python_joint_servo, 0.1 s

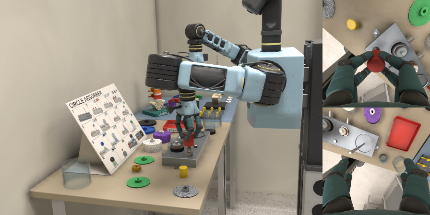R joints 85 74 -55 123 -75 115 -58, 363 -299 262, 1 0 -100, 34 -94 0, 112, tips 19 -66 131, 19 66 131, -19 66 131, -19 -66 131. L joints 103 24 -101 120 -83 79 53, 336 19 117, 0 0 -100, 75 -67 1, 11, tips 19 13 130, 19 -15 130, -19 -15 130, -19 16 130. Torso joints 701. Base. Camera 77 1169 506, 29 -93 -23, -96 -28 -5
right.servo_j([1.475, 1.297, -0.963, 2.140, -1.303, 2.008, -1.020])
right.gripper.move(0.112)
right.move_thumb(0.019, -0.066, 0.131)
right.move_index(0.019, 0.066, 0.131)
right.move_middle(-0.019, 0.066, 0.131)
right.move_ring(-0.019, -0.066, 0.131)
left.servo_j([1.793, 0.418, -1.764, 2.096, -1.452, 1.378, 0.918])
left.gripper.move(0.011)
left.move_thumb(0.019, 0.013, 0.130)
left.move_index(0.019, -0.015, 0.130)
left.move_middle(-0.019, -0.015, 0.130)
left.move_ring(-0.019, 0.016, 0.130)
torso.move(0.701)
base.move(0.000, 0.000, 0.000)

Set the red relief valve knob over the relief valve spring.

left.servo_j([1.783, 0.416, -1.777, 2.097, -1.470, 1.367, 0.921])
left.gripper.move(0.000)
left.move_thumb(0.018, 0.001, 0.125)
left.move_index(0.020, 0.007, 0.119)
left.move_middle(-0.018, 0.007, 0.120)
left.move_ring(-0.018, -0.007, 0.119)
